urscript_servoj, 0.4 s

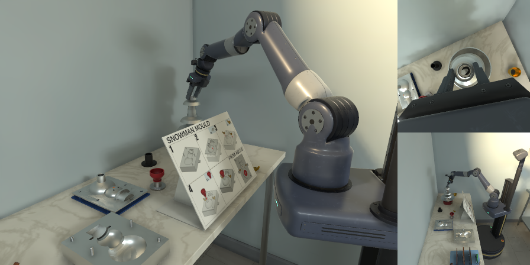R joints 49 53 46 12 56 155, 542 -504 301, 41 -21 -89, -48 -88 -1, 45. Torso joints 581. Base. Camera 256 715 504, 19 -94 -29, -98 -20 0
servoj([0.8632, 0.9249, 0.7948, 0.2094, 0.9851, 2.6986])
rq_move(150)
set_torso([0.581])
set_base([0.000, 0.000, 0.0000])

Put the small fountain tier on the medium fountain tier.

servoj([0.8634, 0.9536, 0.8397, 0.2204, 0.9151, 2.6804])
rq_move(174)
set_base([0.000, 0.000, 0.0001])
